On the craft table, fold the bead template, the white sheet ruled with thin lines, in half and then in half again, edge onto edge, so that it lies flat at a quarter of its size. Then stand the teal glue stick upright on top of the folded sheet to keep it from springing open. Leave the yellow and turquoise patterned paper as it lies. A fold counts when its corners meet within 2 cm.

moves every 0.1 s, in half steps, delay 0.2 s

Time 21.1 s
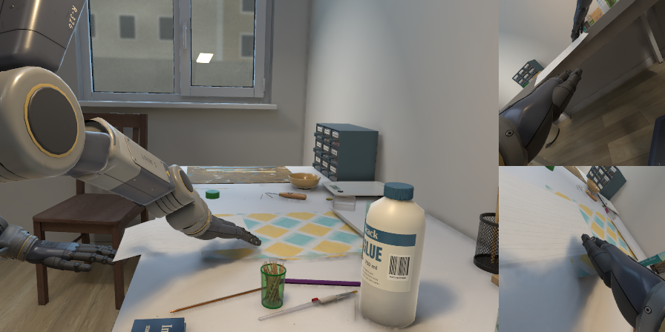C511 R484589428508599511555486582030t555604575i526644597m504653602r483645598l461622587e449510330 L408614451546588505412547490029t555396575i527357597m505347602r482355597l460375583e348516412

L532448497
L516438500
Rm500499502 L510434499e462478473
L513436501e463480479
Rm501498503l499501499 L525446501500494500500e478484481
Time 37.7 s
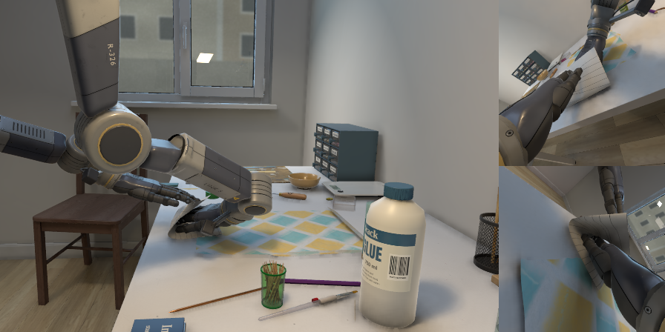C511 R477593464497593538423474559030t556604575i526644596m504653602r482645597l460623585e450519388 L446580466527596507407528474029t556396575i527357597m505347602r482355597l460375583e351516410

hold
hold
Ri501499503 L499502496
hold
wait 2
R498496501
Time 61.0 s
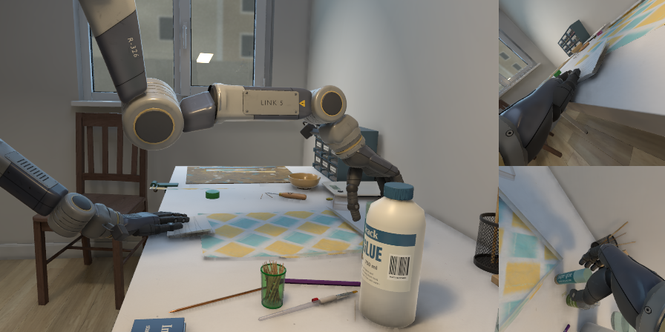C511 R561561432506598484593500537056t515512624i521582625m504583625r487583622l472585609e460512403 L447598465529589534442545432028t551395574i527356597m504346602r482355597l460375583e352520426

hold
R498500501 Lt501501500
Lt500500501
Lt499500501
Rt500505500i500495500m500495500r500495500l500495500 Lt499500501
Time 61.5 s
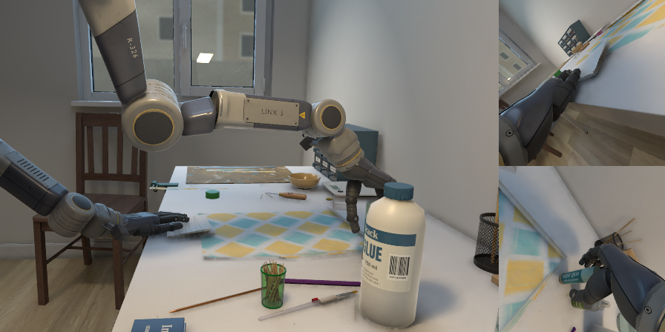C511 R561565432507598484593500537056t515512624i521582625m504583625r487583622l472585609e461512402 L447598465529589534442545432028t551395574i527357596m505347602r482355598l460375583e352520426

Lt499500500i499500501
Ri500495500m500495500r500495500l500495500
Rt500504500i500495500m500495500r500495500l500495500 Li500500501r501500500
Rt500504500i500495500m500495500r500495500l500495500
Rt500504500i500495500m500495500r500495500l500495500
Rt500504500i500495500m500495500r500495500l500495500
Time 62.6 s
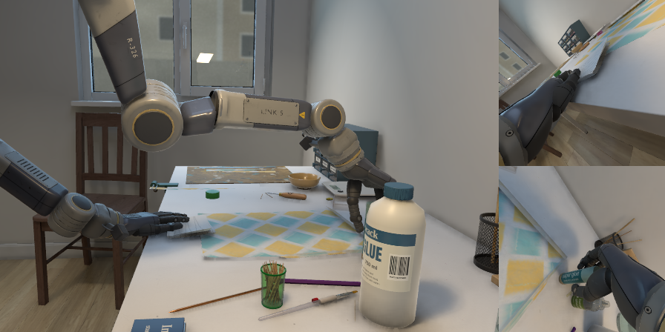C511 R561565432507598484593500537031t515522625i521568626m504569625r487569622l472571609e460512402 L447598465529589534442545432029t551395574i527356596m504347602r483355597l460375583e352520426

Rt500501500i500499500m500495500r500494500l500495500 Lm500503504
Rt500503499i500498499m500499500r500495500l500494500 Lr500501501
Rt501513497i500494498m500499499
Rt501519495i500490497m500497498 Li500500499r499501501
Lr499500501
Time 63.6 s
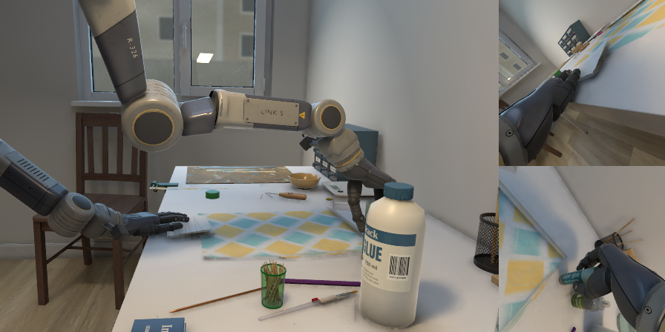C511 R561565432507598484593500537021t515528624i521564626m503565625r487558622l472560609e460512402 L447598465529589534442545432028t551395574i527357596m504347602r482355597l460375583e352520426

R498478499
R496460501t502519494 Lm500502504r501500499
R489440505t502520494 Lr501501499
R474434509t502522493i499487496m500493497 Lr501501499
R442452522i499486496 Lr501501499
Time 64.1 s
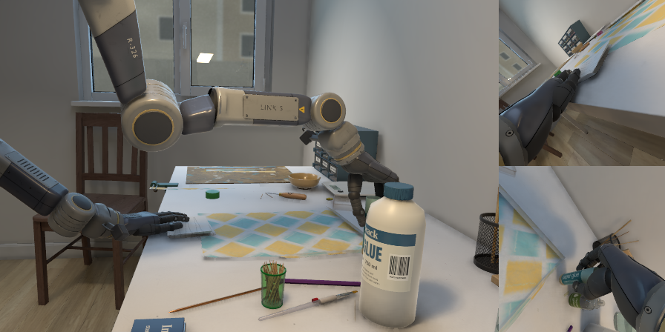C511 R560561432507598484593500537021t515528624i522563626m504564625r487558622l472559609e460512403 L447598466529589534442545432028t551395574i527357596m504347602r482356598l460375583e352520426

R414474534e448516483 Lr501501498
R402484537m501492497e443518474 Lm499502501r501500497
R399488538t503522493 Lm499501501r501498494
R399492538
R399492538 Lm499502501r500498499
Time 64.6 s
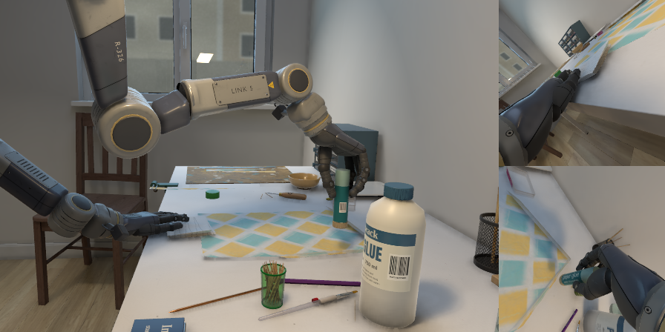C511 R543550439507598484593499537021t515528624i522563626m504564625r487558622l472559609e449515399 L447598465529589534442545432028t551395574i527357596m504347603r483356598l460375583e352520426

R397492539 Lm500502500r499498500
R397492539 Lr499499501
R399492540 Lm500501498r500502504
R399492540
R399492538 Li500500501
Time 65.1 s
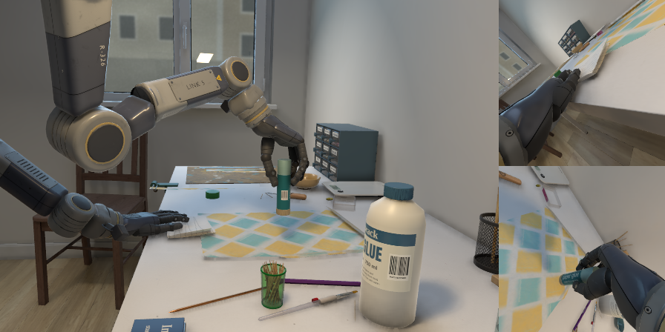C511 R515548450507598484593500537021t515528624i522563626m504564625r487558622l472559609e440519389 L447598465529589534442545432028t551395574i527357596m504347602r482352594l460375583e352520426

R399490538 Lm500500501r500501501
R397490541e477494513
R399492540e474492518 Lm500500502
R404494537e476492519 Lm500501502r500501501
R417504531e480492516 Lm500501503
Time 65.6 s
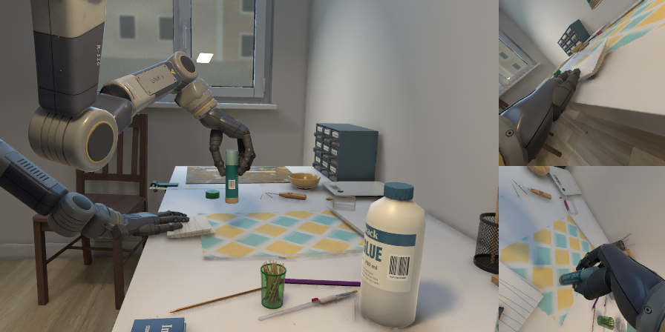C511 R484545462507598484593500537021t515528624i522563626m504564625r487558622l472559609e434518389 L447598465529590534442544432029t551395574i527356596m504347601r482355597l460375583e352520426

R447524519
R477542508 Li500501501r500501501
R494550502 Lm500502502
R499548498
R501542498 Li500501501
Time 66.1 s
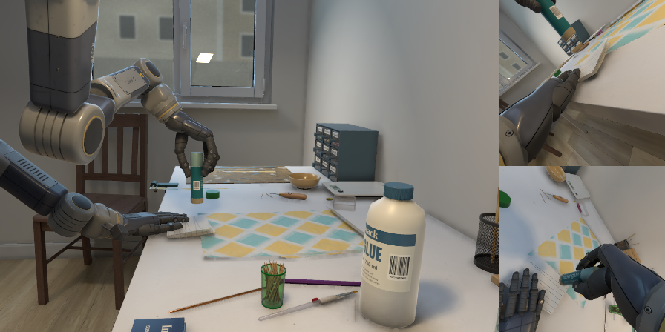C511 R469550468507598483593500537021t515528624i522563626m504564625r487558622l472559609e432517390 L447598465529590534442544432029t551395574i527356596m504346602r483355597l460375583e352520426

R499534498
R500526500502500499500
R499522498 Li500501502
R499520498 Lm500502502r499501501
R499516498
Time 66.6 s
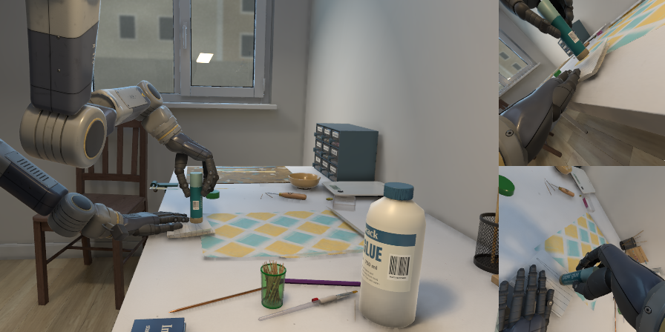C511 R469561468506598484593500537021t515528624i522563626m504564625r487558622l472559609e433518388 L447598465529590534442545432029t551395574i527356597m504346602r483355597l460375583e352520426

R499508498 Li500501500
R499502498 Li500500499m500502502
Lr500501501
Li500500499
L498502499i500500499
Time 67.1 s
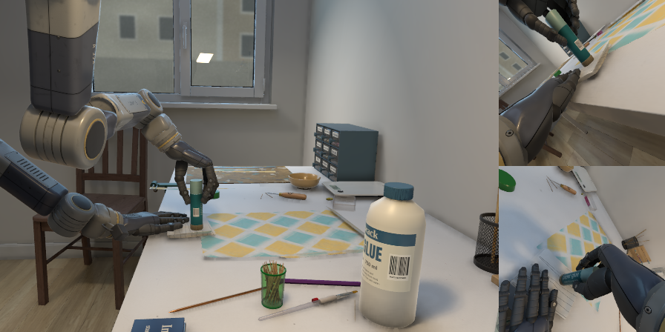C511 R469565468506599484593500537021t515528624i522563626m504564625r487558622l472559609e434518387 L447598465529589534442545432028t551395574i527357597m504347602r482356598l460375583e352520426

L495490497i500500498m501502501
Rt504522493i498485495 L494478500i500500498
L493468506t502500500i500498496m500499499r500499499
R499498498 L488464518t503501500i500498497m500499500
L479466545t504501500m499499500
L471470568m500499500
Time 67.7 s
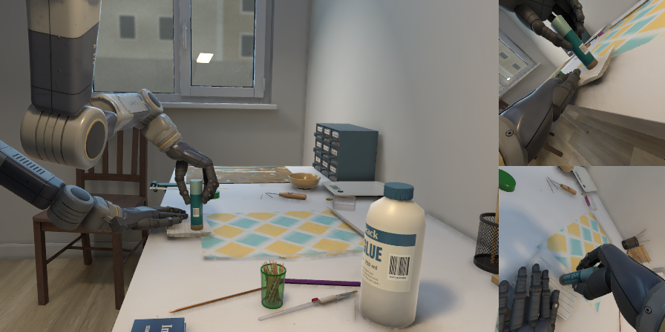C511 R469565468506599484593500537021t516528624i521563626m504564625r487558622l472559609e434518387 L446593466528590533442544431027t552395574i526359600m505349603r482356598l460375583e349519421

L468470581m500499499
L467470584
L470472579
Rt501522493 L473476568m500501500
L480482549m500501500
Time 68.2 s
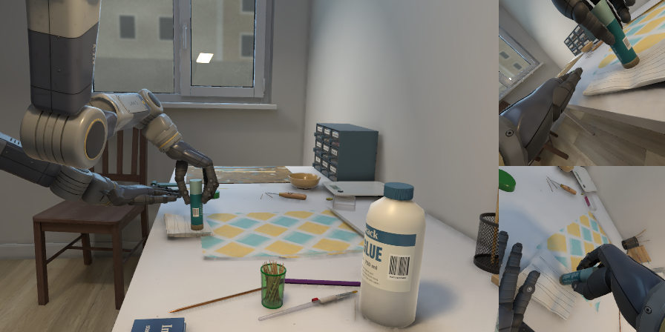C511 R469565468506598484593500537021t517528624i520563626m504564625r487558622l472559609e434518387 L438584487528590533442543431027t556396574i526359600m505349605r482355597l460375583e349517414

L488488530m500501500
L495492514m500495494
Le495502505
hold
L499500498502500499500
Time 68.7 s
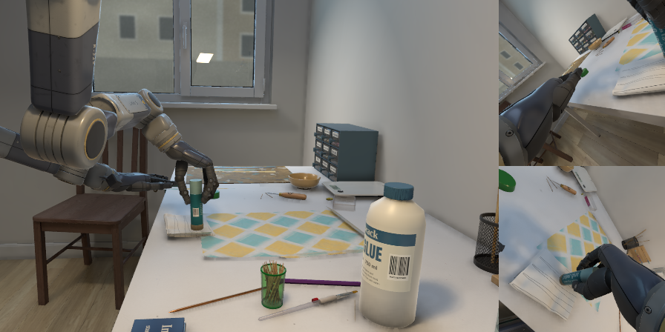C511 R469565468506599484593500537021t516528624i520563626m504564625r487558622l472559609e434518387 L434581497528590533442544431026t556396574i526359600m505352608r482355597l460375583e352517413

hold
Lm500501500
Lm500497496
Rt500515496i500490497m500496498
Rt500503499i500498499m500499499
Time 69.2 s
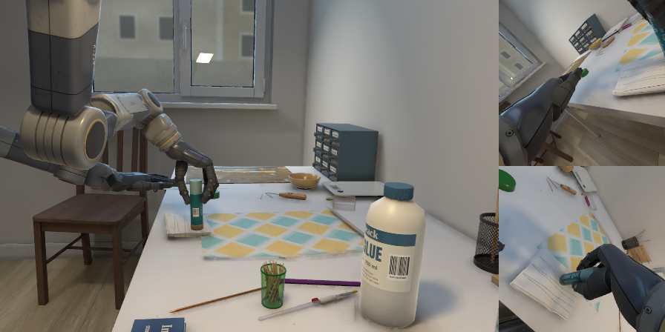C511 R469565468506599484593500537021t516528624i520563626m504564625r487558622l472559609e434518387 L434581497528590533442544431026t556396574i526359600m505350607r482355597l460375583e351518413

Rt500499500i500501500m500501500r500501500l500501500 L499498498
Rt500498500i499502500m500502500r500503500l500503500
Rt500497500i500503500m500503500r500504500l500504500
Rt500495500i500507500m500505500r500508500l500508500 L499500498
Rt500488500i500514499m500513500r500513500l500515501
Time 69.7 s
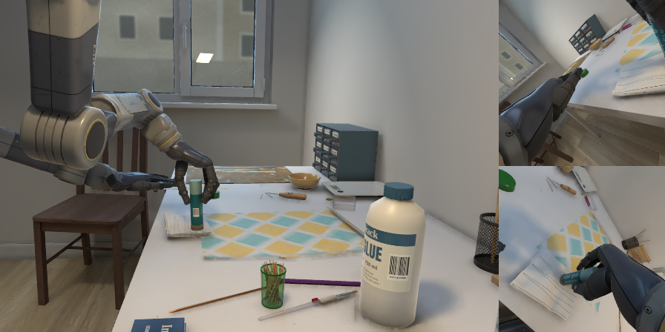C511 R469565468506599484593500537025t516526625i521565626m504565625r487559622l472560609e434518387 L434581497528590534442544432027t556396574i526359600m505350606r482355597l460375583e351518413

Rt499490500r500518500l500516500
Rr500513500l500513500
Ri501502500l500507499
hold
hold
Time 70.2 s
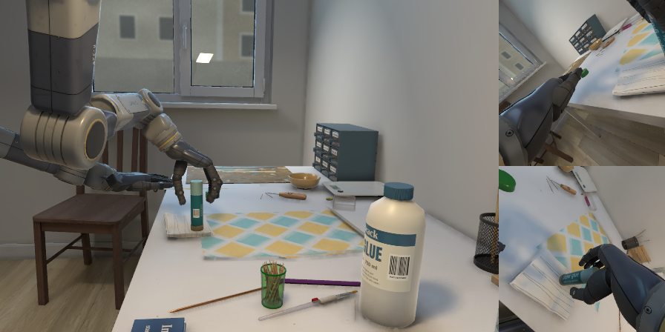C511 R469565468506599484593500537050t515514625i520579625m504579625r487578622l472579610e434518387 L434581497528590534442544432027t556396574i526359600m505350606r482355597l460375583e351518413

hold
hold
Rt500501500
hold
hold
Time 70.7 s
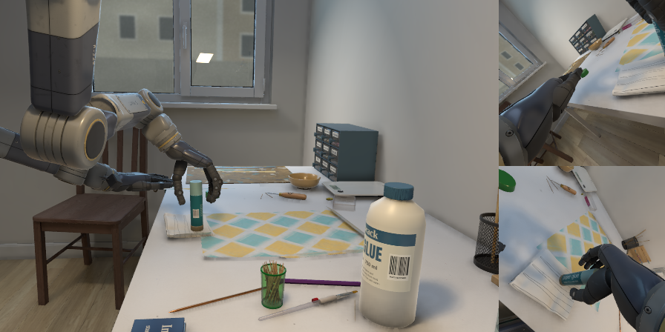C511 R469565468506599484593500537051t515514624i521579625m504579625r487579622l472582609e434518387 L434581497528590534442544432027t556396574i526359600m505350606r482355597l460375583e351518413

hold
R499482498
R499462498
R499442498
R501428496
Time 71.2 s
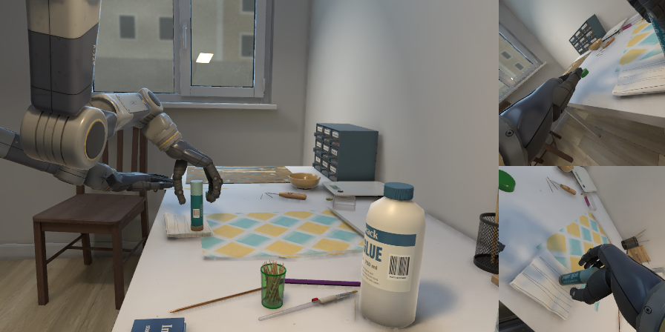C511 R469563468506598484593500537050t515515624i521579625m504579625r487579622l472582609e434518387 L434581497528590534442544432027t556396574i526359600m505350606r482355597l460375583e351518414

R506422486
R515422473
R525428456
R533436445
R527452453
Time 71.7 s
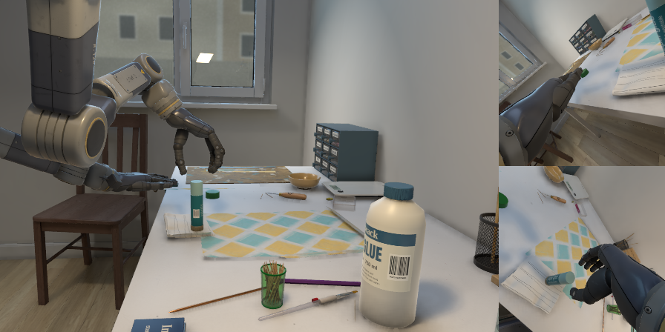C511 R471542464506599484593500537050t515515624i521579625m504579625r487579622l472582609e434518388 L434581497529590534442544432027t556396574i526359600m505350606r482355597l460375583e351518414

R516468469e497500497
R508484483
hold
hold
hold
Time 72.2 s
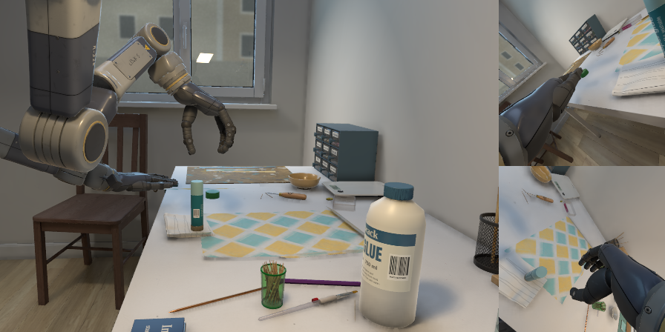C511 R476533455506599484593500537050t515515624i521579625m504579625r487579622l472582609e434519386 L434581497529590534442544432027t556396574i526359600m505350606r482355597l460375583e351518414

hold
hold
hold
hold
hold
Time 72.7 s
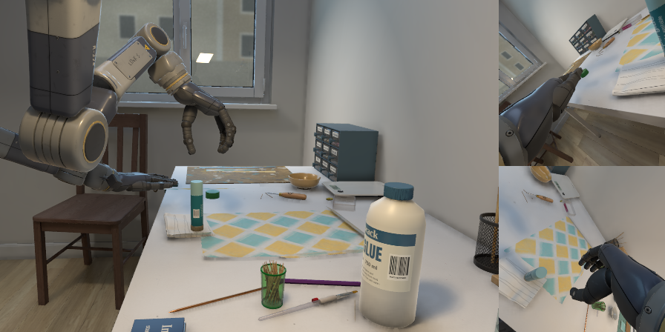C511 R477533455507598484593500537050t515515624i521579625m504579625r487579622l472582609e434519386 L434581497529590534442544432027t556396574i526359600m505350606r482355597l460375583e351518414

hold
hold
hold
hold
hold
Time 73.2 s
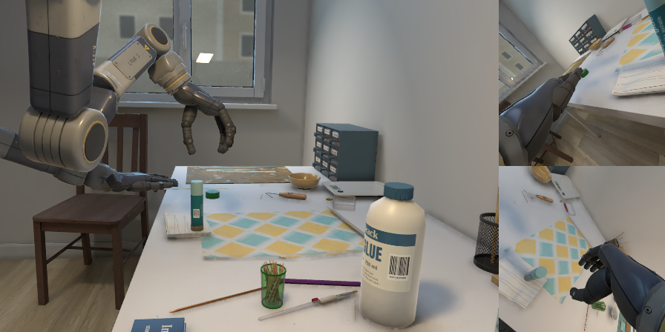C511 R477533455507598484593500537050t515515624i521579625m504579625r487579622l472582609e434519386 L434581497529590534442544432027t556396574i526359600m505350606r482355597l460375583e351518414

hold
hold
hold
hold
hold
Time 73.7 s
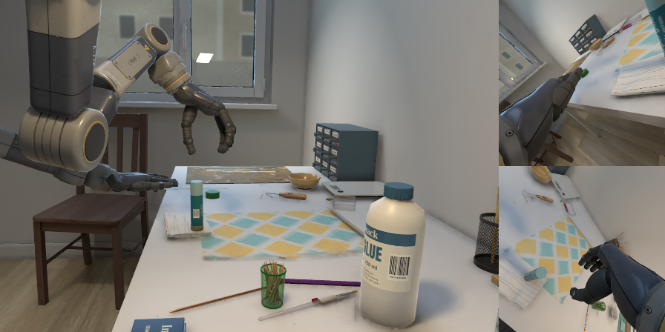C511 R477533455507598484593500537050t515515624i521579625m504579625r487579622l472582609e434519386 L434581497529590534442544432027t556396574i526359600m505350606r482355597l460375583e351518414

hold
hold
hold
hold
hold
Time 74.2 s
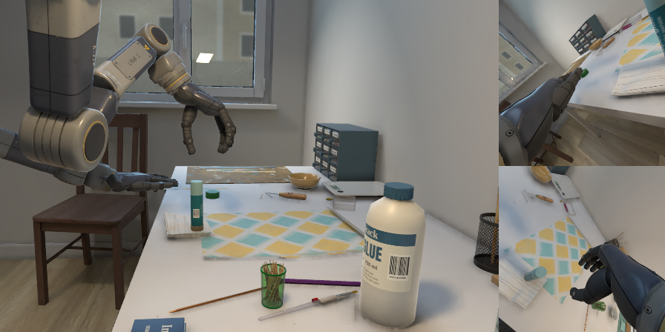C511 R477533455507598484593500537050t515515624i521579625m504579625r487579622l472582609e434519386 L434581497529590534442544432027t556396574i526359600m505350606r482355597l460375583e351518414

hold
hold
hold
hold
hold
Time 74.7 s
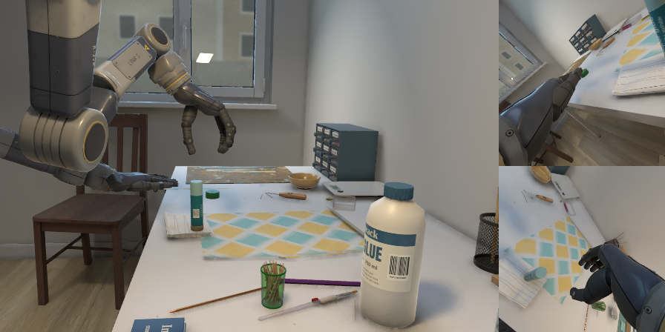C511 R477533455507598484593500537050t515515624i521579625m504579625r487579622l472582609e434519386 L434581497529590534442544432027t556396574i526359600m505350606r482355597l460375583e351518414

hold
hold
hold
hold
hold
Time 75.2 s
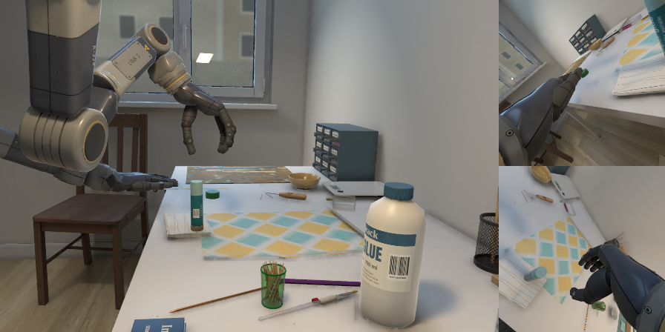C511 R477533455507598484593500537050t515515624i521579625m504579625r487579622l472582609e434519386 L434581497529590534442544432027t556396574i526359600m505350606r482355597l460375583e351518414

hold
hold
hold
hold
hold
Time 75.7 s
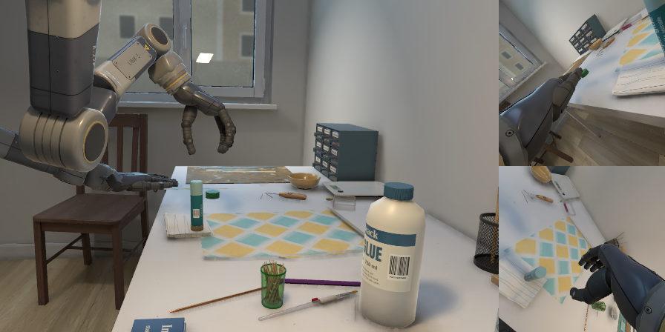C511 R477533455507598484593500537050t515515624i521579625m504579625r487579622l472582609e434519386 L434581497529590534442544432027t556396574i526359600m505350606r482355597l460375583e351518414

hold
hold
hold
hold
hold
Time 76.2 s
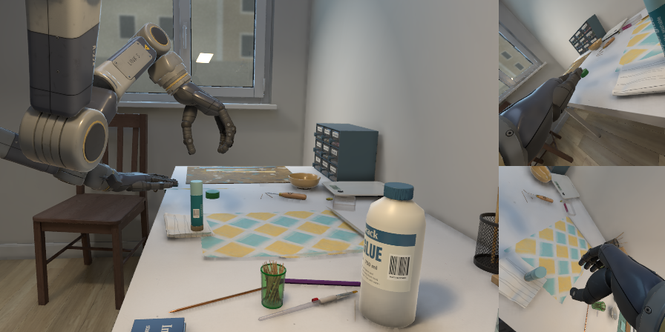C511 R477533455507598484593500537050t515515624i521579625m504579625r487579622l472582609e434519386 L434581497529590534442544432027t556396574i526359600m505350606r482355597l460375583e351518414

done
